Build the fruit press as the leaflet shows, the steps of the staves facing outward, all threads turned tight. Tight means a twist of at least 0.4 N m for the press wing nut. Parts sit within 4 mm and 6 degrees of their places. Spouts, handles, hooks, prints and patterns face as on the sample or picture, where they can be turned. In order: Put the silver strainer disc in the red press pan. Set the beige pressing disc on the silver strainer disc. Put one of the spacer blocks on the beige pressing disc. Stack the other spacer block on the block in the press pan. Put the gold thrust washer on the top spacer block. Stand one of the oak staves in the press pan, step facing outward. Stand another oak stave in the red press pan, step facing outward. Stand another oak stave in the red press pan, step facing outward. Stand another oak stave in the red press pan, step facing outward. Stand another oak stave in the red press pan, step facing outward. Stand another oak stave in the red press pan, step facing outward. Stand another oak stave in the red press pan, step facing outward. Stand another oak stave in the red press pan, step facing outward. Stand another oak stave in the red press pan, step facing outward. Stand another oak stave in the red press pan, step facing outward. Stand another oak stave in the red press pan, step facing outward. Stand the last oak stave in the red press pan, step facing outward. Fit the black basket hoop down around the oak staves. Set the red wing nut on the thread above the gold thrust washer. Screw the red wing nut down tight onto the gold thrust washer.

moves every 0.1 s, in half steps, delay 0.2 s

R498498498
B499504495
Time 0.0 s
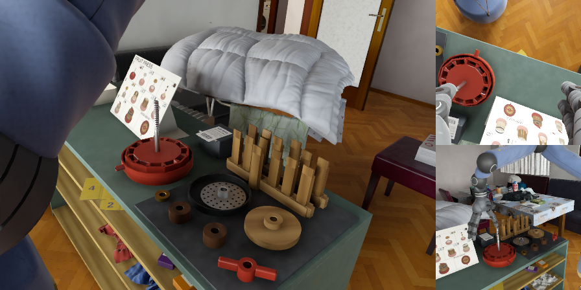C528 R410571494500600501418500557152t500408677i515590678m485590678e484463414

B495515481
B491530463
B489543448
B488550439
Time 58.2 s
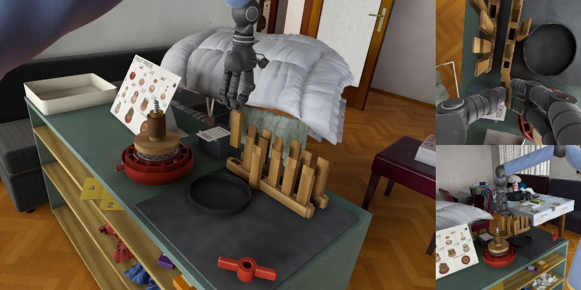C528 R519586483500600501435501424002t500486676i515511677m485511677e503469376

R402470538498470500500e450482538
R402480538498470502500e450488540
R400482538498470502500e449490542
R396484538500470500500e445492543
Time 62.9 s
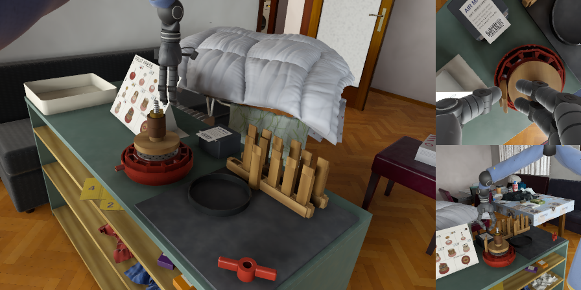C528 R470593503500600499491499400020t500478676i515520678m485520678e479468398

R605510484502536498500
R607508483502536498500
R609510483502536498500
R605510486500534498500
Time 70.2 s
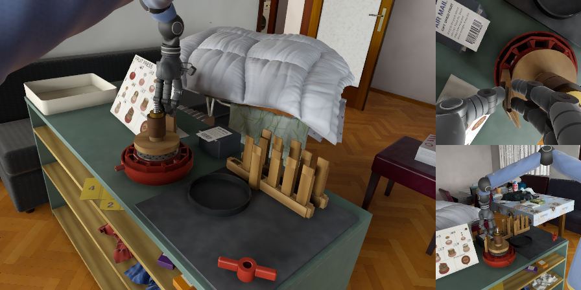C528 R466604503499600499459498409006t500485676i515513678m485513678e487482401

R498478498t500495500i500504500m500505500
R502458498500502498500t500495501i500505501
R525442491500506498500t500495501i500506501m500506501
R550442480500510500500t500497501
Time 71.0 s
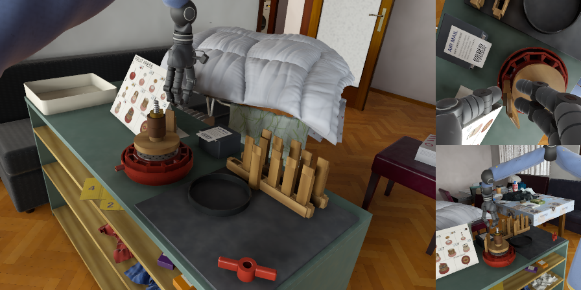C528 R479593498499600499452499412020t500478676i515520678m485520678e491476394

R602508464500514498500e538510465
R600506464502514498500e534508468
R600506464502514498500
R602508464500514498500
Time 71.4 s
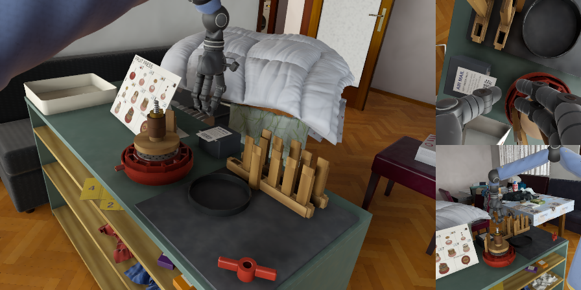C528 R502595491499600500443499418020t500478676i515521678m485520678e501478385

R604508464500514498500
R600510464500514498500
R600508464500514498500
R598508464500514498500
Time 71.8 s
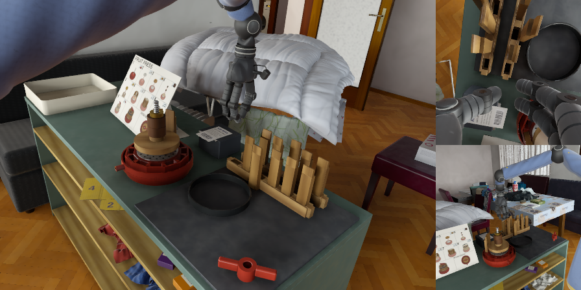C528 R525597483499600500435500424020t500478676i515521678m485521678e509480378

R595506467502514498500
R587508470502512496500
R564514476500510496500e510520499
R535518486500506498500
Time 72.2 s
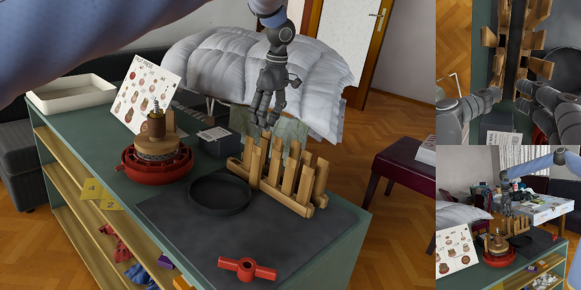C528 R547599475500600501427500431020t500478676i515521678m485521678e515484372

R512510497
hold
R496498500
hold
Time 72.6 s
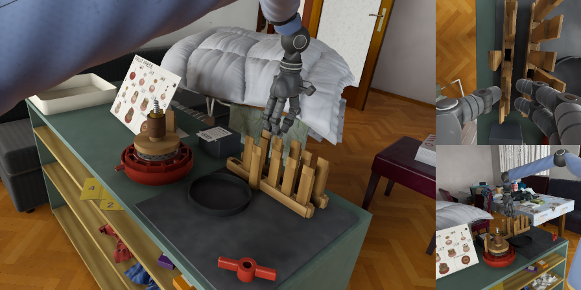C528 R554603473500600501425501434020t500478676i515521678m485521678e517487371

R496500500
R496512500500502500500
R496528500t500504500i500496500m500496500
R496534500t500505500e513540509
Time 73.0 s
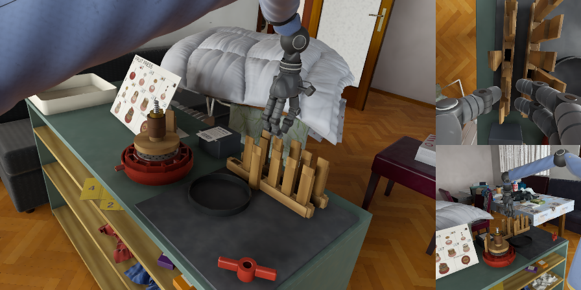C528 R554603473501600501425501434020t500478676i515521678m485521678e517487371

R496530502i500496500m500495500e517548506
R496518500t500505500i500496500m500495500
R498506498t500505500i500496500m500495500
Ri500496500m500495500
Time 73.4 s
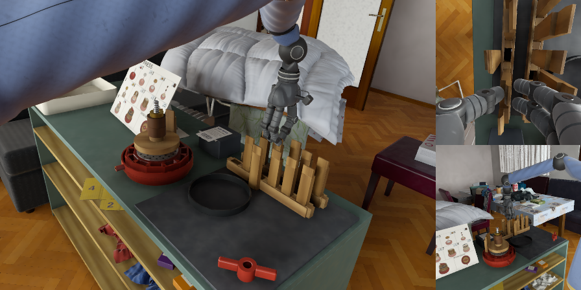C528 R554610473500600501424501435011t500483676i515517678m485516678e520493371

Rt500499500i500495500m500495500
Rt500506497i500496498m500496498
Rt500518492i500488495m500488495
R496494500t500528485i500482491m500481490
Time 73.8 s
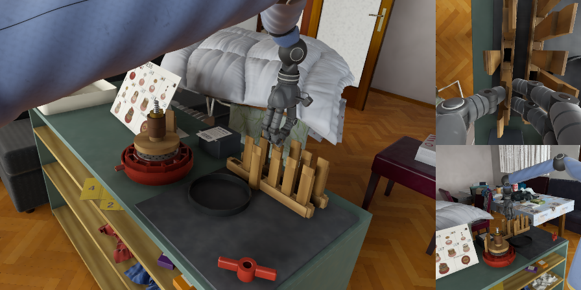C528 R554611473501600501424501435006t500484677i515513678m485512679e520494371

R496478500t500529484i500479490m500479489
R496458500t500529484i500478490m500478489
R498430500
R498410500500502500500t500528485
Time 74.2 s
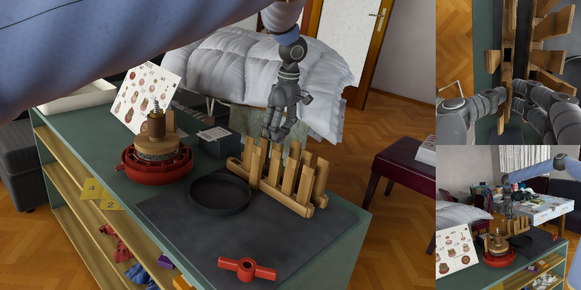C528 R554608473501600501424501435002t500487676i515513677m485512677e520493370

R498396500
R496392500498502500500
R494390501498502500500
R488390503498502500500
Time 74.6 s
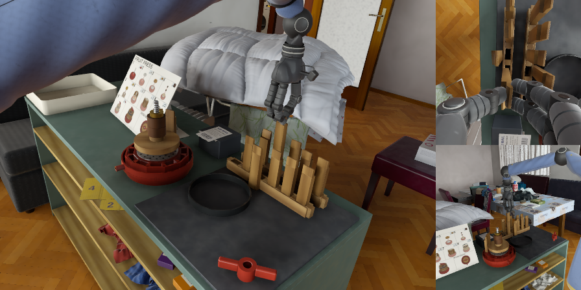C528 R554589473501600501424501435002t500488676i515513677m485512678e517484369

R467404510498502500500e452448524
R442422517498502500500e446444524
R416454524498502500500e460462521
R401486528498502502500e476486519
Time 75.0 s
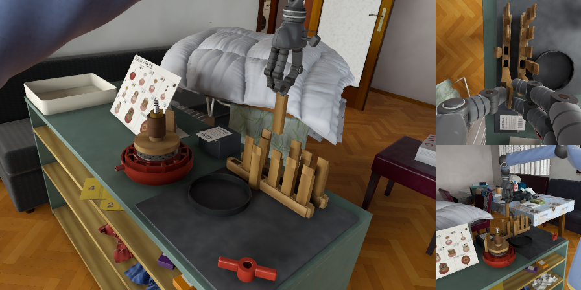C528 R549568474500600500423500436002t500488676i515513677m485512678e509472370

R399512530498502502500
R399522530
R397526530500502502500
R397526528
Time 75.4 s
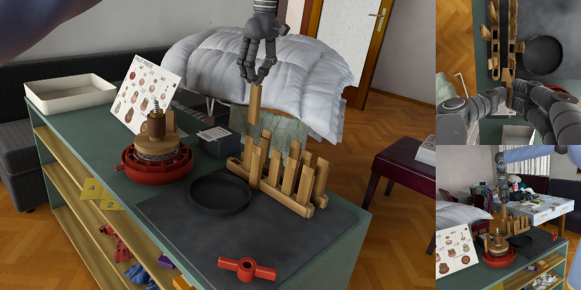C528 R529567480500600499422499438002t500488676i515513677m485512678e503466373

R397526528500502502500e487514530
R399528530498502502500e470498536
R397528530e466498538
R399528530500504502500e478512537
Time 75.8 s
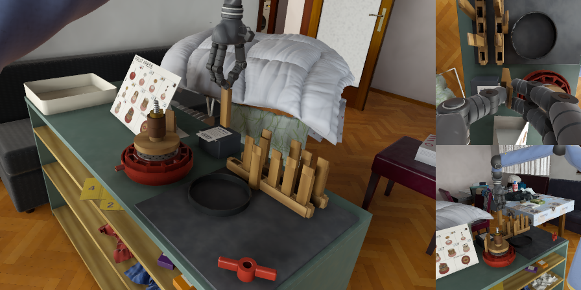C528 R508573487499600499421499439002t500488676i515513677m485512678e501468377

R401532528
R406536525
R414548524500502502500
R432554520
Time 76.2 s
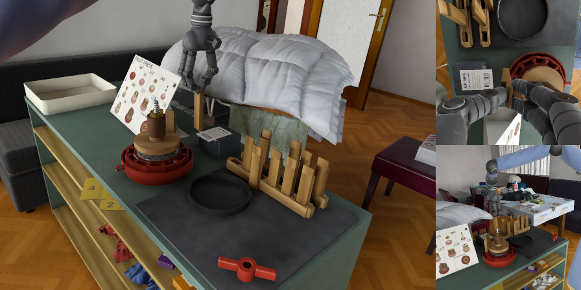C528 R487580493498600499420498440002t500488676i515513677m485512678e495468384

R455550511
R476538505
R490518499
R496504498
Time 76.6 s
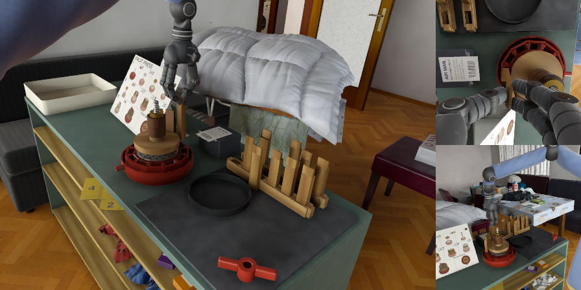C528 R475591496498600499419498441002t500488676i515513677m485512678e494475391

hold
hold
R498502500498498500500
R500508500498496500500
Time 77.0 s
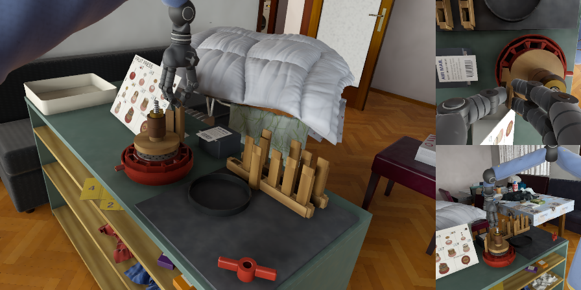C528 R474592496498600499419497441002t500488676i515513677m485512678e494477392

R500516502500496500500
R498518500
R498518498
R498516500
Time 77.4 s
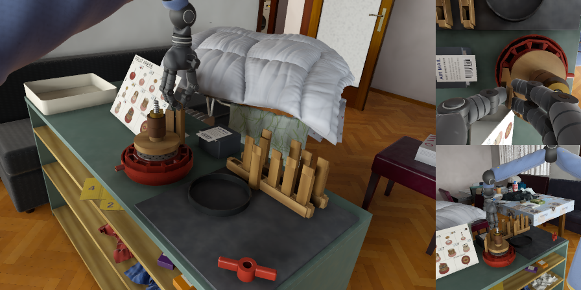C528 R475595497497600498421497439002t500488676i515513677m485512678e494478393

R496510500
hold
hold
hold
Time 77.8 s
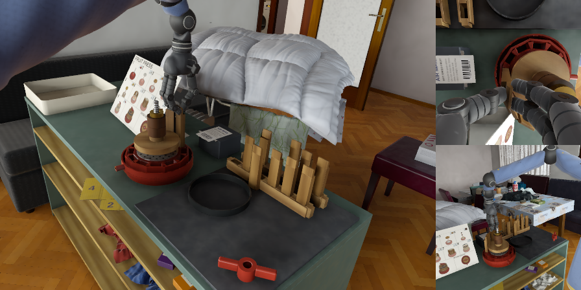C528 R475598497497600498421497439002t500488676i515513677m485512678e495480393

R498516500t500514493i500488495m500488495
R498532500t500499500i500499500m500499500e501520512
R498532500t500499500i500501500m500501500
R498520500t500498500i500503500m500503500
R496510498t500498500i500504500m500504500
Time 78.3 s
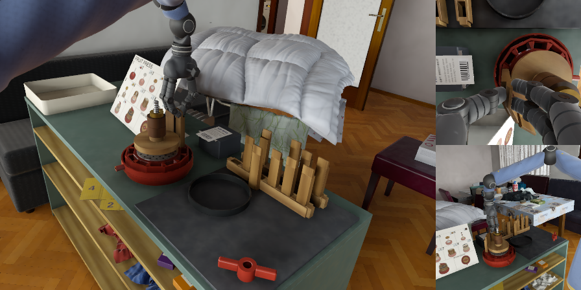C528 R475602496497600498421497439004t500486676i515513678m485512678e496482394

R496500498t500501500i500500499m500500499
R498482498t500495500i500505500m500505500
R502464498t500494500m500505500
R517446492
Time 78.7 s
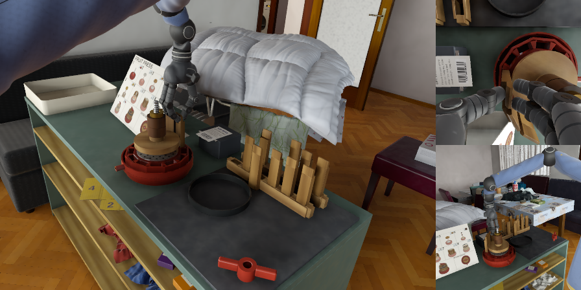C528 R475605496497600498421497439009t500484676i515516678m485515678e496484395

R540440481500498498500m500503500
R567458470
R584486462502496498500t500499500
R594504459e537500457
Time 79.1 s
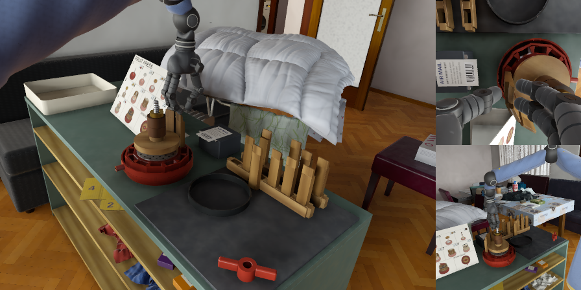C528 R479595495498600499421498439019t500478676i515520678m485520678e497478390

R594510459e534502460
R592512459500498498500
R590512459502496498500
R590512459
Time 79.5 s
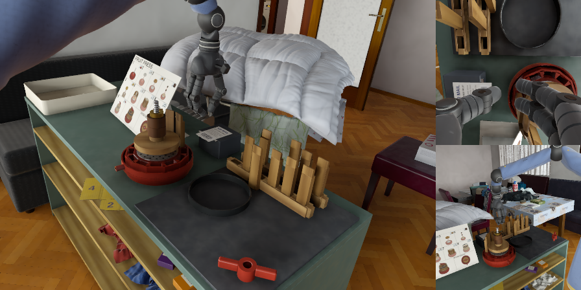C528 R499595486499600499422499437020t500478676i515520678m485521678e504476381

R590512459500498498500
R584512462500498496500
R575512467e520508478
R554514476502498498500
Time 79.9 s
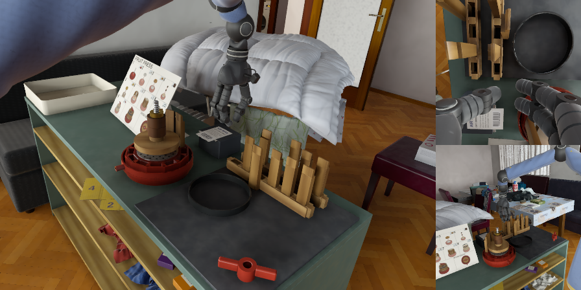C528 R519598477499600500423499436021t500478676i515520678m485521678e512478372

R529516487
R509512495
hold
hold
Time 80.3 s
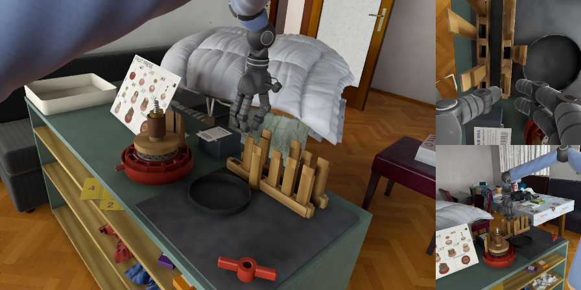C528 R531602472500600501424501435021t500478676i515520678m485521678e515479367

hold
hold
R498514500
R498530500t500503500i500496500m500496500
